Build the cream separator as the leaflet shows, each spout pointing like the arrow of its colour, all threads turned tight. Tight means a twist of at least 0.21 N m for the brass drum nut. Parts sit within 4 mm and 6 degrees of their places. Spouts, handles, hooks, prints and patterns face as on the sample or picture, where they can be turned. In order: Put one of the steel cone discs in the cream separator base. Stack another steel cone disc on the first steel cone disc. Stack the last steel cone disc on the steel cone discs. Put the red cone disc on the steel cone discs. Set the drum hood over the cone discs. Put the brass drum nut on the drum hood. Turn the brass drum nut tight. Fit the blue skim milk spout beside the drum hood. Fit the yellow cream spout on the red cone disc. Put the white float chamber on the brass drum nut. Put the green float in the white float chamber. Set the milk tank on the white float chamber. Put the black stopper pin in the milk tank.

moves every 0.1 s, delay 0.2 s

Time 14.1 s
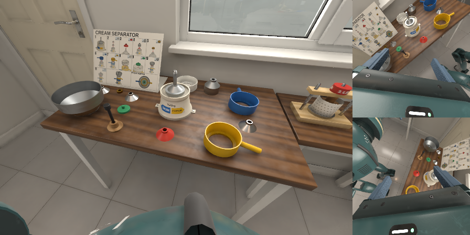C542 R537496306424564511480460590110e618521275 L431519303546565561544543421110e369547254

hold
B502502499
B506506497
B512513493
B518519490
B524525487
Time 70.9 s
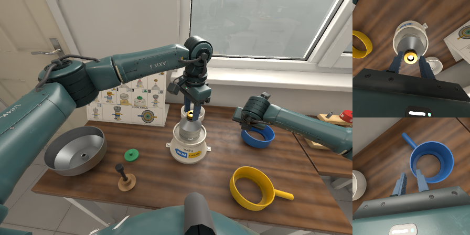C542 R576613363530581551587500450026e612562281 L514586346500600501450499586044e445539318

L500500500500466500500
L500500500500451500500
L500500500500445500500
L500500500500445500500
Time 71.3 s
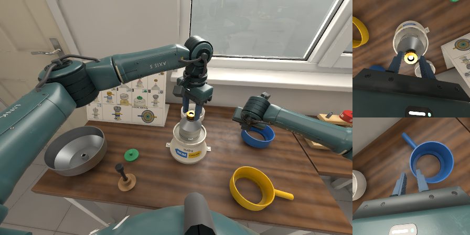C542 R576613363530581551587500450026e612562281 L514586346500600501419499559044e445539318

L500500500500444500500e501505500
L500501500500445500500
L500501500501445500500
L500500500501445500500
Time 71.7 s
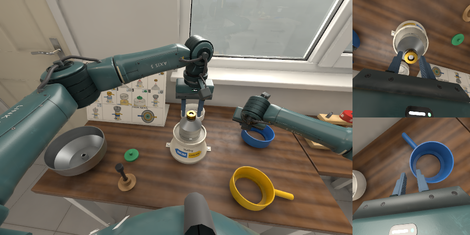C542 R576612363530581551587500450026e612562281 L514585346499600499402499482044e446540318

L500500500501445499500
L500500500500444499500
L500500500500444500500
L500500500500445500500
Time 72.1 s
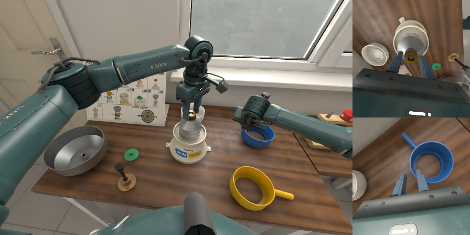C542 R576612363530581551587500450026e612562281 L514585346500600500445500417044e445541318

L500500500501445500500
L500500500501444500500
L500501500500444500500
L500501500500445500500
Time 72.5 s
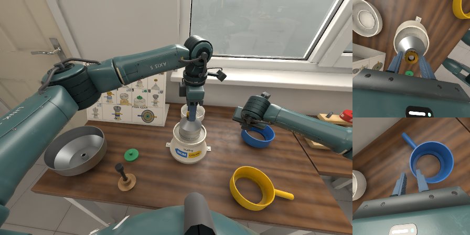C542 R576612363530581551587500450026e612562281 L514585346500600500522500402044e445541318

L500500500500445500500
L500500500501445500500
L500500500501444500500
L500501500500445500500
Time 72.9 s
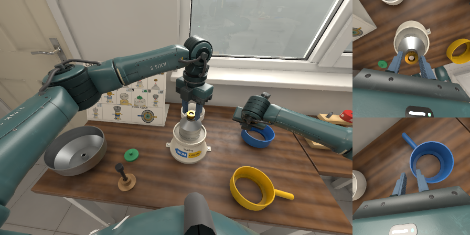C542 R576612363530581551587500450026e612562281 L514586346500600500586500449044e445542318

L500500500500445500500
L500500500500445500500
L500500500501444500500
L500501500501444500500
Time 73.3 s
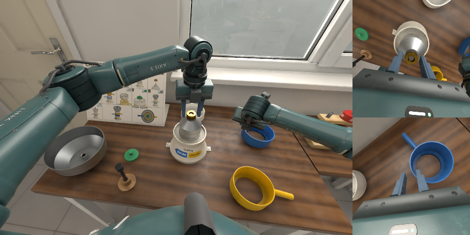C542 R576612363530581551587500450026e612562281 L514586346500600500597500526044e445542318

L500500500500445500500
L500500500500445500500
L500500500501444500500
L500500500501450500500
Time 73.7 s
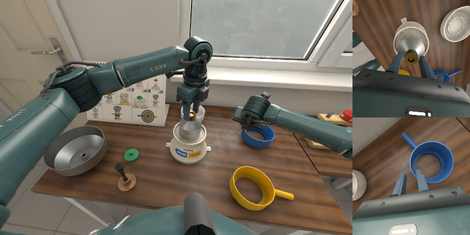C542 R576612363530581551587500450026e612562281 L514586346500600500547500588044e445543318

L500500500500462499500
L500500500500476499500
L500500500500489500500
hold
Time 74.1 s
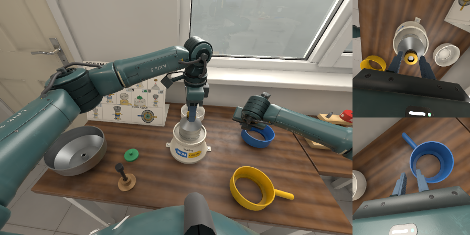C542 R576612363530581551587500450026e612562281 L514586346500600501492499600044e445544318

hold
L500500500500500500460
L500500500500500500460
L500500500500500500461
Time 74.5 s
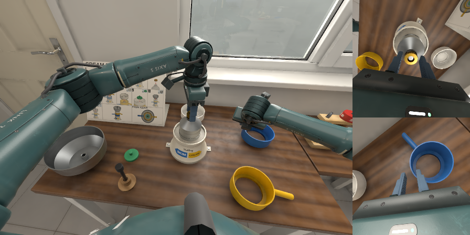C542 R576612363530581551587500450026e612562281 L514586346500600501489499599039e445544318

hold
hold
hold
L500500500500513500500
L500500500500534500500
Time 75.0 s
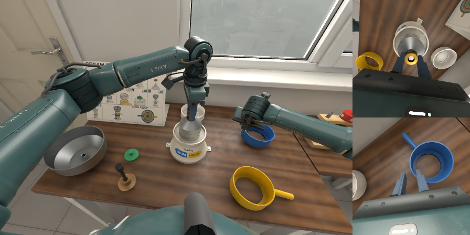C542 R576612363530581551587500450026e612562281 L514586346500600500489500599031e445544318

L500500500500550500500
L500500500500555500500
L500500500500556500500
L500500500500556500500
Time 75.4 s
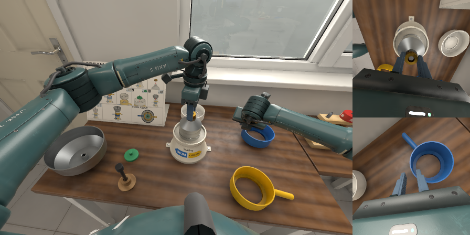C542 R576612363530581551587500450026e612562281 L514586346500600501549499587031e445543318

L500500500499556501500
L500500500499556501500
L500500500500555500500
L500500499500555500500
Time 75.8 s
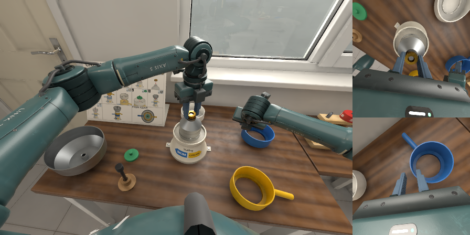C542 R576612363530581551587500450026e612562281 L514586346500600500597500524031e445542318

L500500499500556500500
L500500499499556500500
L499500499499556501500
L499500500500556501500
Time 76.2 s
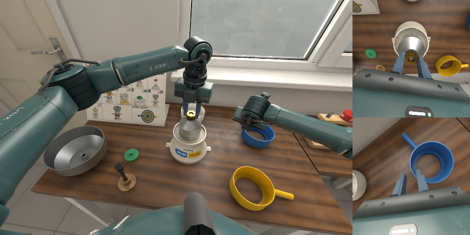C542 R576612363530581551587500450026e612562281 L514586346501600500584499446031e445541318

L499500500500556500500
L499500500500555500500
L499500500500556501500
L499500500500556501500
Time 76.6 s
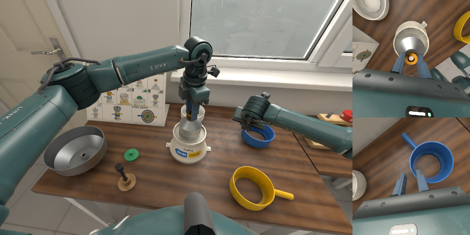C542 R576612363530581551587500450026e612562281 L514586346501600500519500402031e445541318

L499500500500556501500
L499500500499555500500
L499500501499555500500
L499500501500556501500
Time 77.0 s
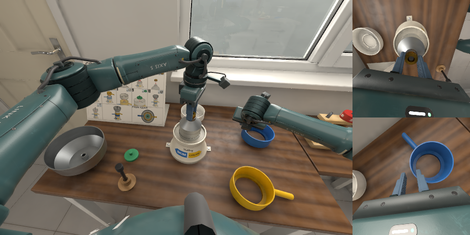C542 R576612363530581551587500450026e612562281 L514586346500600500442500419031e445540318

L499500501500556501500
L499500500500556501500
L499500500499556500500
L499500500499556501500
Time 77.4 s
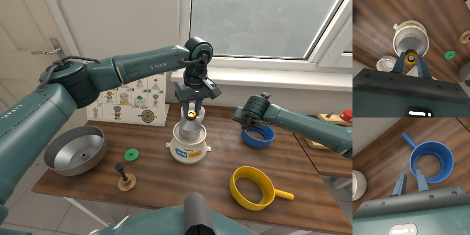C542 R576612363530581551587500450026e612562281 L514586346500600500401500486031e445540318

L500500500500556501500
L500500500500556501500
L500500500500550501500
L499500500500539501500
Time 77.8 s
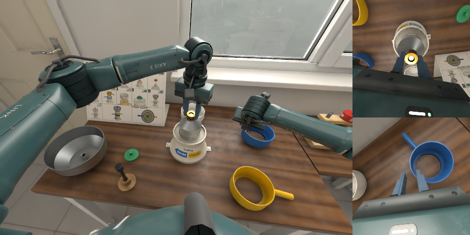C542 R576612363530581551587500450026e612562281 L514586346500600500422500563031e445540318

L499500500500525500500
L499500500500511500500
hold
hold
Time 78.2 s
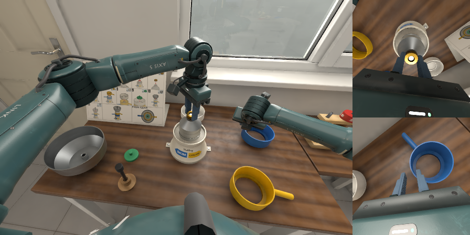C542 R576612363530581551587500450026e612562281 L514586346500600500453500588031e444539318

L500500500500500501513
hold
L500500500
hold
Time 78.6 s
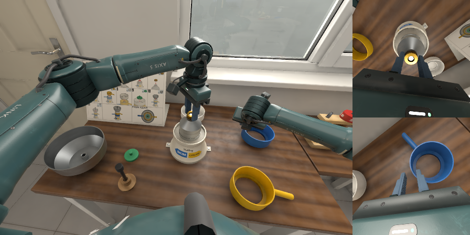C542 R576612363530581551587500450026e612562281 L514586346499600500453500588043e445539318

L500500500500496500500
L500500500500477499500
L500500500500456499500
L500500500500446500500
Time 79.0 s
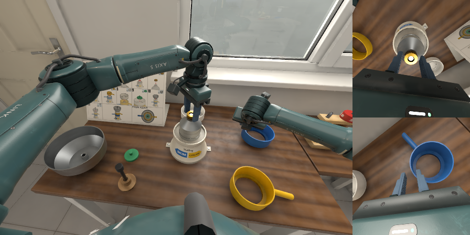C542 R576612363530581551587500450026e612562281 L514586346500600500442500581044e445539318

L500500500500445500500e502505501
L500500500501445500500
L500500500501444500500
L500500500500444500500
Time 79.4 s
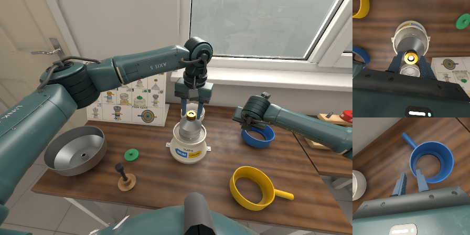C542 R576612363530581551587500450026e612562281 L514586346500600500401500515044e445541318

L500500500500444499500
L500500500500444499500
L500499500500445500500
L500500500500445500500
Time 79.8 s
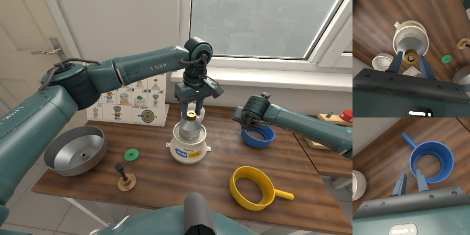C542 R576612363530581551587500450026e612562281 L514586346500600500421500438044e445541318

L501500500501444500500
L500500500501444500500
L500500500500444499500
L500500500500444499500
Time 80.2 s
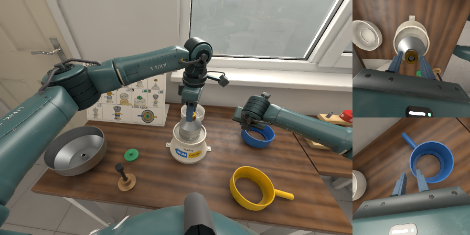C542 R576612363530581551587500450026e612562281 L514586346500600500490500400044e445541318

L500500500500444500500
L500500500500444500500
L500500500500444500500
L500500500500445500500
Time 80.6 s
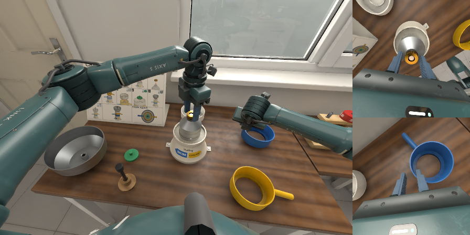C542 R576612363530581551587500450026e612562281 L514586346501600500566500425044e445542318

L500500500501445500500
L500500500501444500500
L500500500500444500500
L500500500500445499500
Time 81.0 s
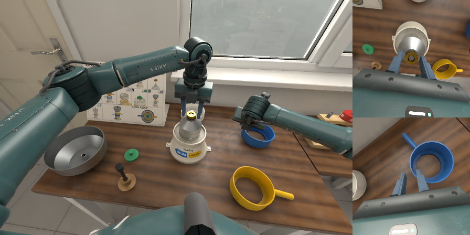C542 R576612363530581551587500450026e612562281 L514586346500600501600500496044e445543318

L500499500500444500500
L500499500500444500500
L500500500500444500500
L500501500500445500500
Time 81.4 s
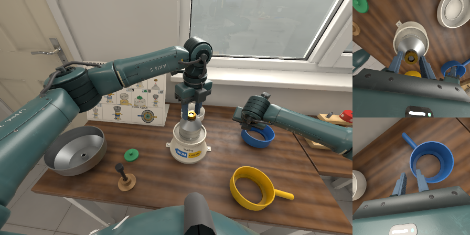C542 R576612363530581551587500450026e612562281 L514586346500600500571500570044e445543318

L500500500500446500500
L500500500501456500500
L500500500501468500500
L500500500500482500500
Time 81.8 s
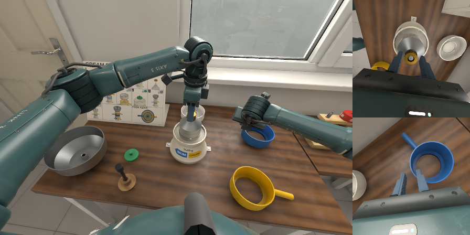C542 R576612363530581551587500450026e612562281 L514586346500600501505499600044e446544318

hold
hold
L500500500500500500460
L500500500500500500460
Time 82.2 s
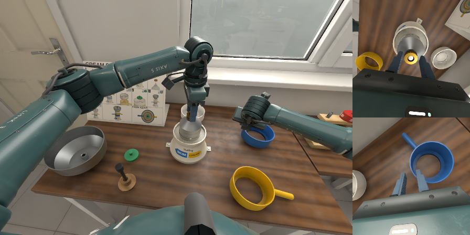C542 R576612363530581551587500450026e612562281 L514586346500600501489499599044e446544318

L500500500500501500462
hold
hold
hold
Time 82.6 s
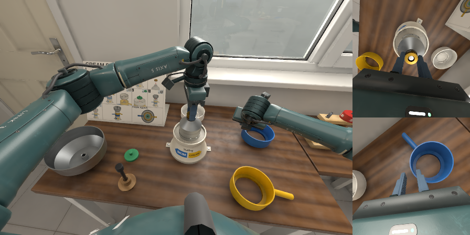C542 R576612363530581551587500450026e612562281 L514586346500600500490500599031e446544318

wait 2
R502506505 L500500500500522500500
R504513509501500500500 L500500500500545500500
R507521514 L500500500500555500500
R509524515 L500500500499555500500
R508520513 L500500500499555500500
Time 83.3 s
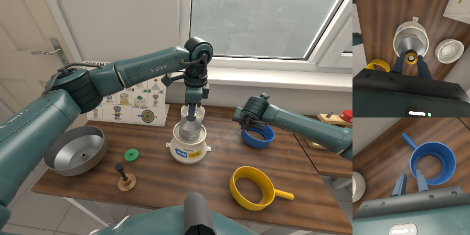C542 R577616365530581551587500450026e611564281 L514586346500600501530499595031e445543318

R505513508501500500474 L500500500499556500500
R502506504 L500500500499556501500
R500502502500500500500 L500500500499556501500
L500500500500556501500
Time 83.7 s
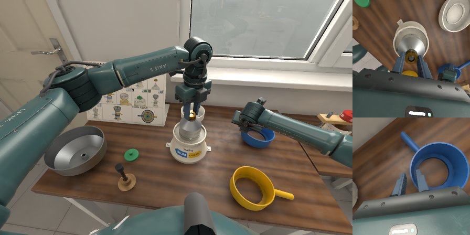C542 R580623370530580552587500450019e609567282 L514586346501600500590499544031e445542318

L500500500500556501500
L500500500500556501500
L499500500499556501500
L499500500499556501500
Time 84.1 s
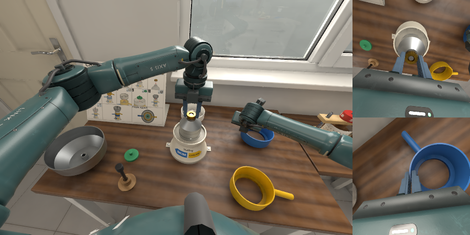C542 R580624371530580552587500450005e608567282 L514586346500600500594500465031e445542318

L499500500500555501500
L499500500500555500500
L499500500500556501500
L499500500500556501500
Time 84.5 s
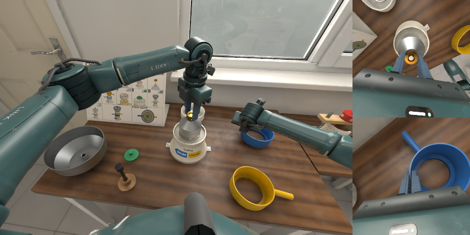C542 R580624371530580552587500450005e608567282 L514586346500600500539500408031e445541318

L499500500500556501500
L499500500499555500500
L499500500499555501500
L499500501499556501500
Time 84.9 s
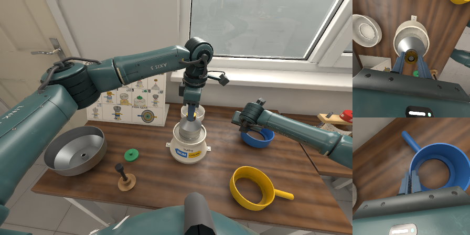C542 R580624371530580552587500450005e608567282 L514586346500600500460500408031e445540318

L499500501499556501500
L499500501499556501500
L499500501500556501500
L499500501500556501500
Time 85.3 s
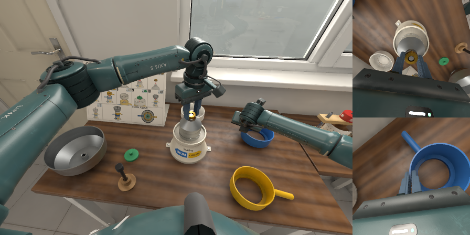C542 R580624371530580552587500450005e608567282 L514586346500600500406500466031e445540318

L499500501500555501500
L500500501500556501500
L500500501500554501500
L500500501500544501500
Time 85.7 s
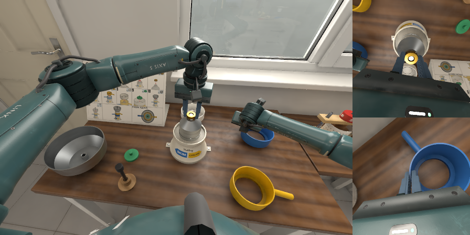C542 R580624371530580552587500450005e608567282 L514586346500600501411500545031e444540318

L499500500500532501500
L499500500500518501500
hold
L500500501500503500500
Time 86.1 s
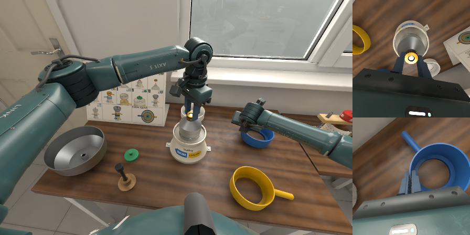C542 R580624371530580552587500450005e608567282 L514586346500600501448500586031e445539318

hold
hold
L500500500500501500513
hold
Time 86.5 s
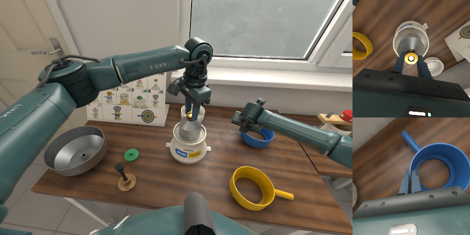C542 R580624371530580552587500450005e608567282 L514586346500600500451500587031e445539318

hold
L500500500
L500500500500497500500
L500499500501480500500
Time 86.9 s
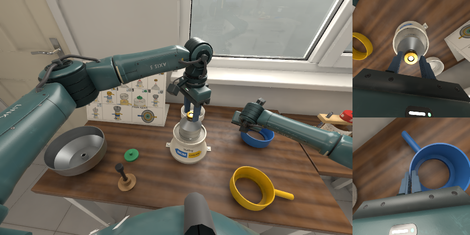C542 R580624371530580552587500450005e608567282 L514586346500600500452500588044e445539318

L500499500501463500500
L500499499500463500500
L500500499500472500500e500505500
L500500500500485500500
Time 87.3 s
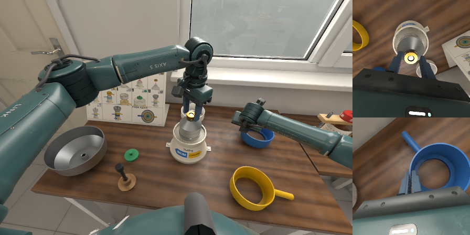C542 R580624371530580552587500450005e608567282 L514586346499600501425499566044e445539318

hold
L500500500500499500500
L500500500500500500460
L500500500500500500460
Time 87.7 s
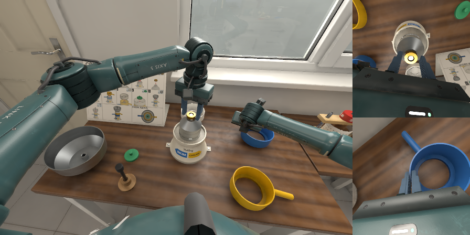C542 R580624371530580552586500450005e608567282 L514586346499600500414499551044e445541318

L500500500500500500460
L500500500500500500465
hold
hold
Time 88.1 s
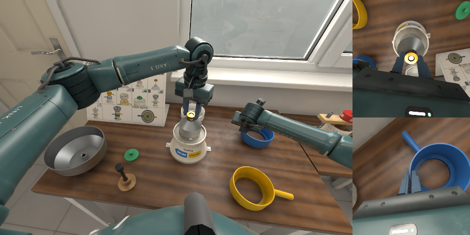C542 R580624371530580552587500450005e608567282 L514586346499600500414499550031e445541318

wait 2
L499500500500520500500
L499500500500538500500
L499500500500539500500
L500500500500528501500
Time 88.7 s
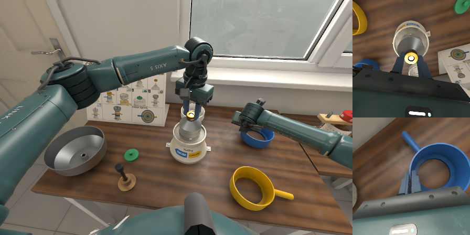C542 R580624371530580552587500450005e608567282 L514586346500600501430500571032e445541318

L500500500500515501500
hold
L500500500500503500500
hold
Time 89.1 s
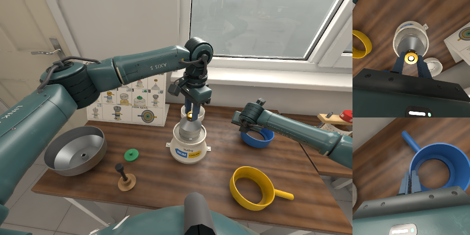C542 R580624371530580552587500450005e608567282 L514586346500600500449499586031e445540318

hold
L500500500500501500515
hold
hold
L500500500500501500500
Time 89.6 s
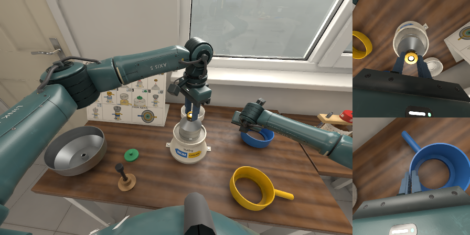C542 R580624371530580552587500450005e608567282 L514586346500600500450500586039e445540318

L500500500500497500500
L500499500500478500500
L500499500501458500500
L500499500501448500500
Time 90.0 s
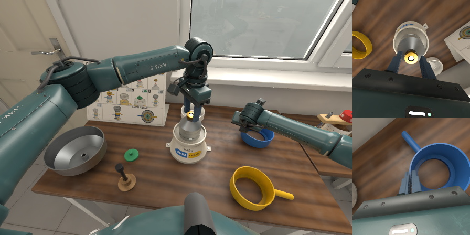C542 R580624371530580552587500450005e608567282 L514586346500600500446500584046e445540318

L500499500501446499500
L500498500500446499500
R500498499 L499499500500446499500
R499491499 L500499500500446500500
